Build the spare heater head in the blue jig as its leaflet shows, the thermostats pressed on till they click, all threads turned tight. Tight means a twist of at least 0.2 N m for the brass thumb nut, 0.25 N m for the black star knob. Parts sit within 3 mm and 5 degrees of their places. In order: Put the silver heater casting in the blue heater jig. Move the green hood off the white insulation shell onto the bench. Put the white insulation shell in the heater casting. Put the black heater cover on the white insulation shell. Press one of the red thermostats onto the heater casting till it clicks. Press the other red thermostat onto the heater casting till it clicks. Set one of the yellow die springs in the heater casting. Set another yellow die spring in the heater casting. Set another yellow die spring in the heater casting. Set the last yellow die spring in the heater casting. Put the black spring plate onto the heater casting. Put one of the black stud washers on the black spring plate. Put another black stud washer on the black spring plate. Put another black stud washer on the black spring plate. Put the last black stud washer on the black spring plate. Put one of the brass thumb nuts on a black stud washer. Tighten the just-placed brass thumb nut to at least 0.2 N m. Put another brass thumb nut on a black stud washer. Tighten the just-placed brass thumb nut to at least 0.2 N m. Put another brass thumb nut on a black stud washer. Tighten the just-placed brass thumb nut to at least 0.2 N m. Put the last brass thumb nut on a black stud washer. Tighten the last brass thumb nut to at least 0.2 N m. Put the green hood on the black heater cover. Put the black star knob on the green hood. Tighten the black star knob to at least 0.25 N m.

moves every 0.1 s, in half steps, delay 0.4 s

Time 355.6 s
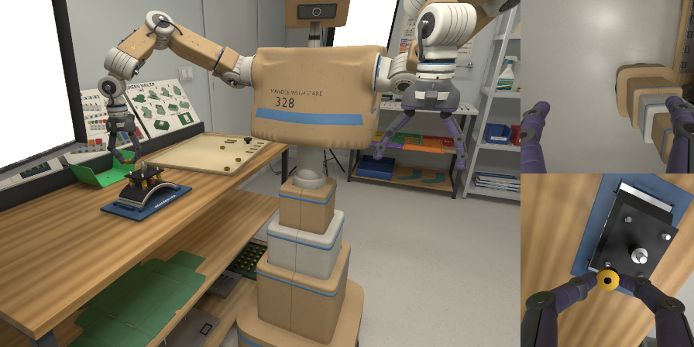C523 R389585481500600500600500490020t500482645i500519645e416484523 L578551389500600500410500543126t500575646i500426647e621471423

hold
hold
hold
R502498501
R502500501
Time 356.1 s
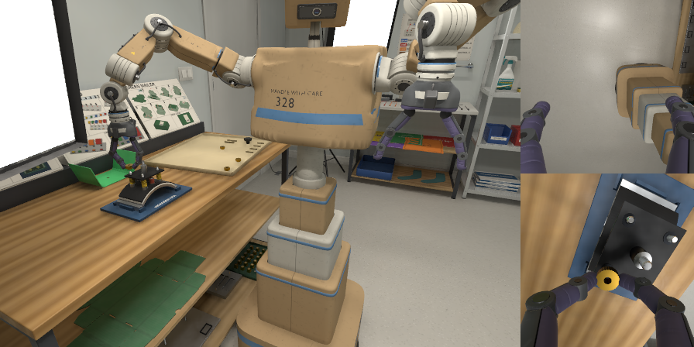C523 R389586481500600500600500490020t500482645i500519645e415485523 L578551389500600500410500543126t500575646i500426647e621471423

R502504501
R502506501
R502508501
R502508501
R503506502
R503506502
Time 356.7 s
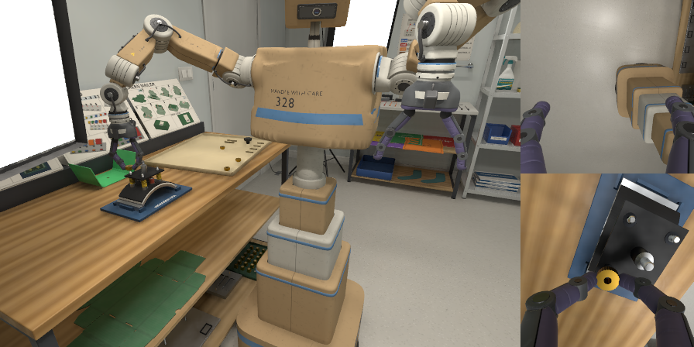C523 R389588481500600500600500490020t500482645i500519645e415486522 L578551389500600500410500543126t500575646i500426647e621471423

hold
hold
hold
R502498501500546500500
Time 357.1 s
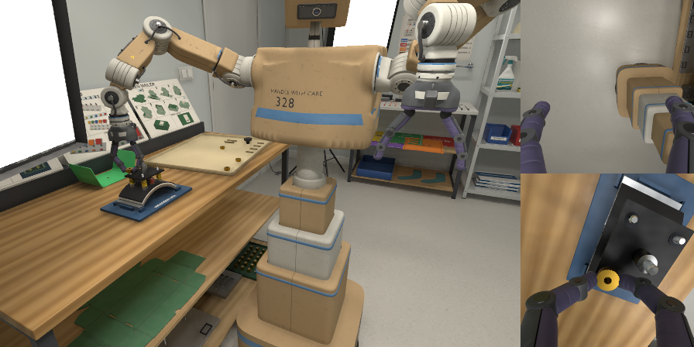C523 R389590481500600500600500490020t500482645i500519645e414487522 L578551389500600500410500543126t500575646i500426647e621471423

R502498501500592500500
R502498501500612500500
R503498502500616500500
R503498502498616499500
R502498501498616499500
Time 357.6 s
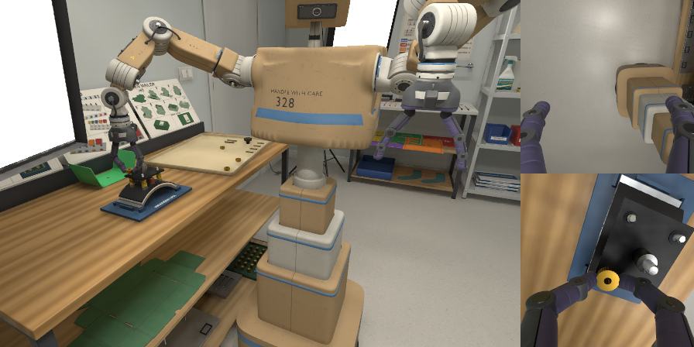C523 R389590481500600500592500461020t500482645i500519645e414489523 L578551389500600500410500543126t500575646i500426647e621471423

R502498501498618499500t500512495i500484495
R503498500500616500500
R503498500500616500500
R503498500500602500500t500509496i500488496
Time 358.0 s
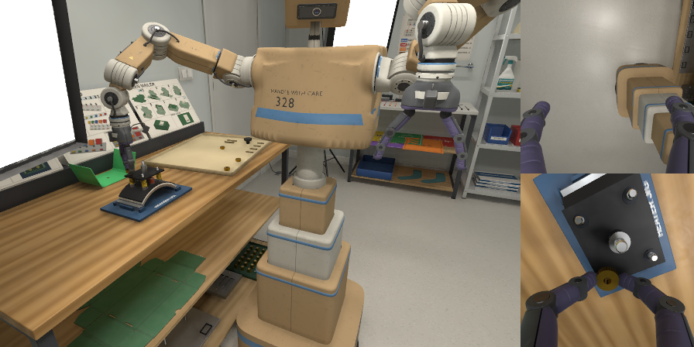C523 R389590481500600500532500405020t500482645i500518645e412493525 L578551389500600500410500543126t500575646i500426647e621471423

R503498500500522500500t500503499i500496499
R503498500500440500500t500499500i500502500
R503498500500394500500t500498500i500503500
R503498500500386500500
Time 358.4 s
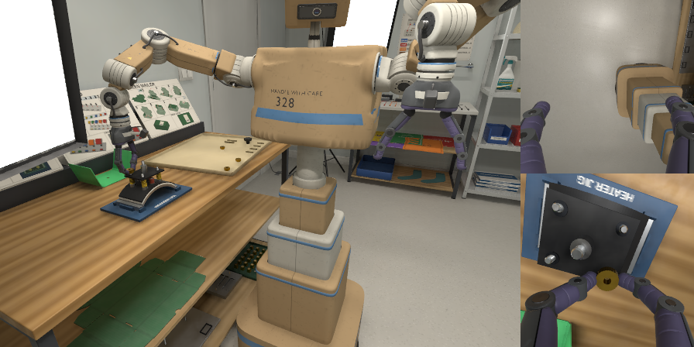C523 R389590481500600500463500407020t500482645i500518646e410496526 L578551389500600500410500543126t500575646i500426647e621471423

R502496501500382500500
R503494502500382500500
R503494502500384500500
R503496502500386500500
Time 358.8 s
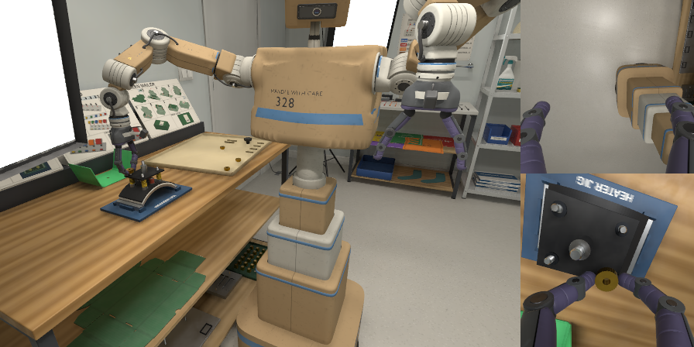C523 R389590481500600500502500400025t500479646i500520646e411493525 L578551389500600500410500543126t500575646i500426647e621471423

R503496502500386500500e508490486
R502496501500400500500t500503501i500497501
R502496501500478500500t500502500i500497500
R502496501500560500500t500507498i500490497
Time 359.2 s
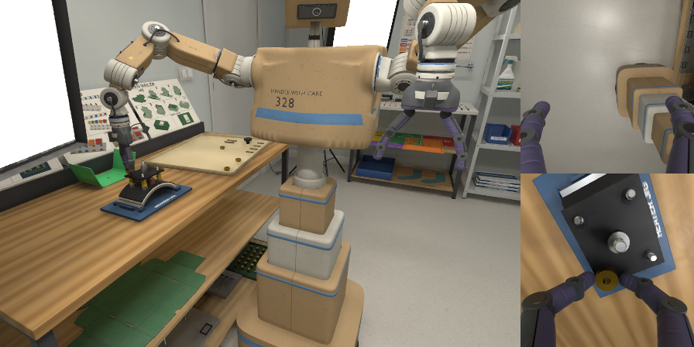C523 R389590481500600501576500435025t500479645i500521646e414489522 L578551389500600500410500543126t500575646i500426647e621471423

R503498502500608500500t500511495i500483493
R503498502500616500500t500512495i500482493
R503496502500616500500t500512496
R503496502500616500500
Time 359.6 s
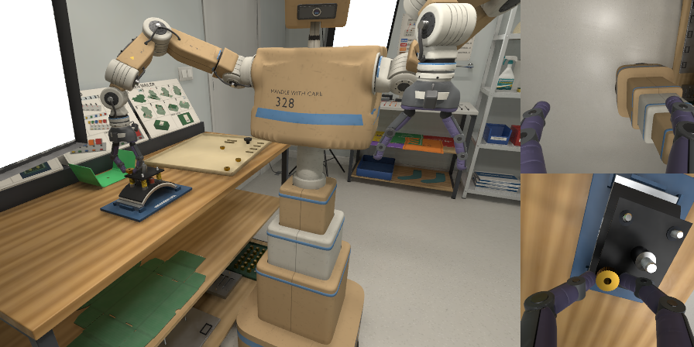C523 R389590481501600501592500461022t500480646i500519646e414489522 L578551389500600500410500543126t500575646i500426647e621471423

R503496502500618500500
R503496502500618500500
R504498501500618500500
R504496501500600500500t500509497i500487496
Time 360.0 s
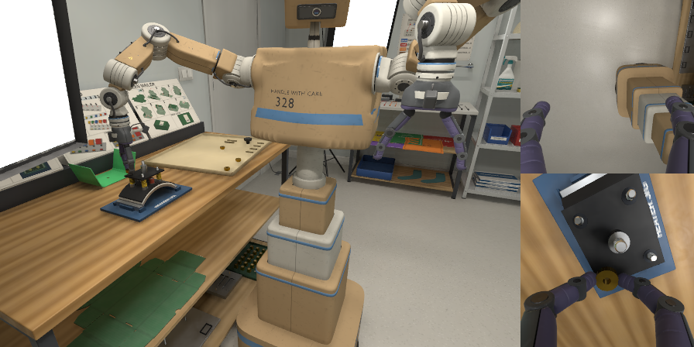C523 R389590481501600500543500410020t500481645i500518645e412493525 L578550389500600500410500543126t500575646i500426647e621471423

R504496501500526500500t500503499i500496499
R503496500500438500500t500499500i500501500
R503496500499394502500t500497500i500502500
R504498501499384502500
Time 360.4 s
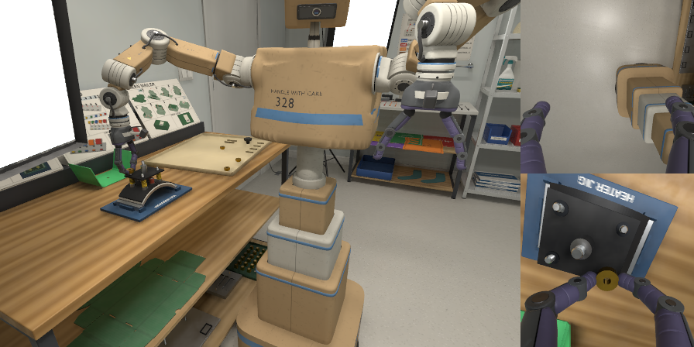C523 R389590481501600500455500411020t500481645i500518646e410496527 L578550390500600500410500543126t500575646i500426647e621471423

R503496502500384500500
R502496501500384500500
R502496501500384500500
R502498501500384500500
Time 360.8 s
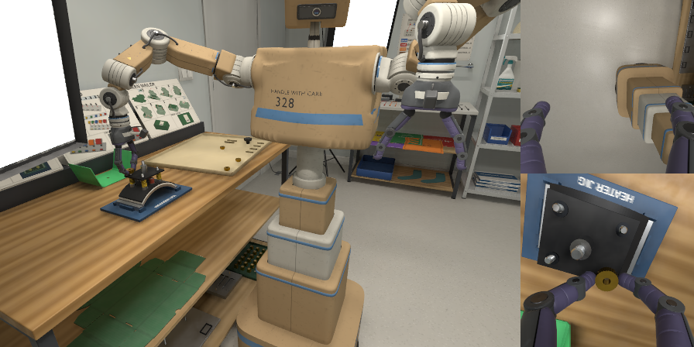C523 R389590481500600500502500400025t500479646i500520646e411493525 L578551389500600500410500543126t500575646i500426647e621471423

R502496501500384500500i500501500
R503496502499400502500t500504501i500497501
R503496502499474502500t500504499i500494498
R502496501500562500500t500509497i500486495
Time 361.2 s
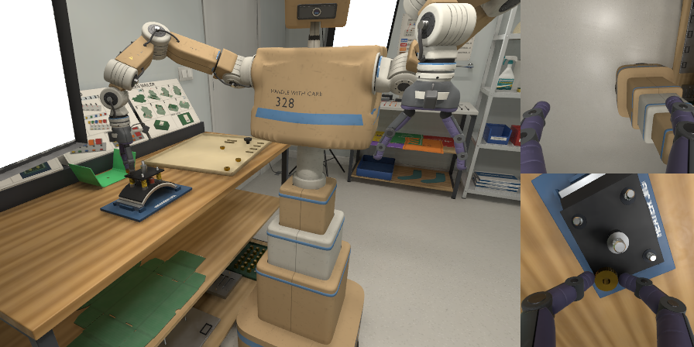C523 R389590481501600500582500443025t500478646i500520646e413489523 L578551389500600500410500543126t500575646i500426647e621471423

R502498501500606500500t500512495i500482493
R502498501500618500500
R503496502500618500500t500512496i500483494
R503496502500616500500
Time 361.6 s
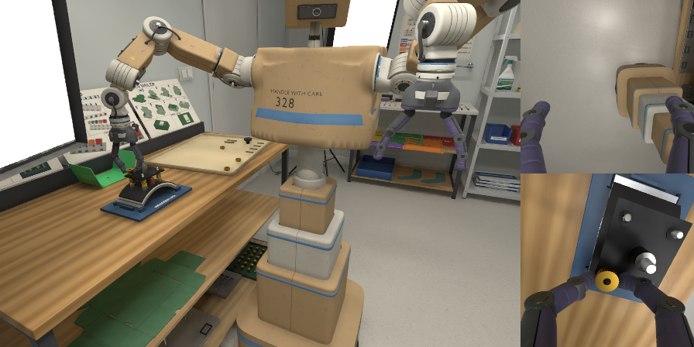C523 R389590481500600500596500470022t500480646i500519646e414488522 L578551389500600500410500543126t500575646i500426647e621471423

R503496502500616500500
R503496502500618500500
R503496502500614500500
R503496502500608500500
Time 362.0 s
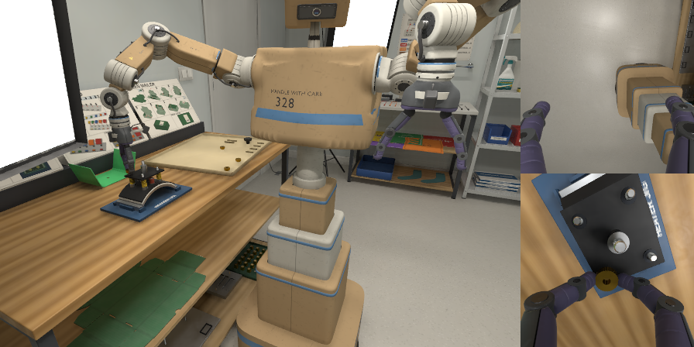C523 R389590481500600500543500410020t500481645i500517646e412492525 L578551389500600500410500543126t500575646i500426647e621471423

R504496501500568500500
R504496501500528500500
hold
hold
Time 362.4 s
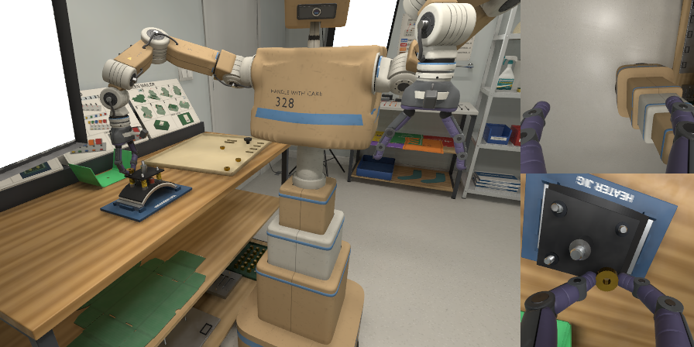C523 R389590481500600500462500407020t500481645i500517646e410496526 L578550389500600500410500543126t500575646i500426647e621471423

R503496500500454500500t500509497i500487496e500502493
R503496500500408500500t500503499i500495499
R504496501499386502500t500499500i500501500
R504496501499382502500t500497500i500503500
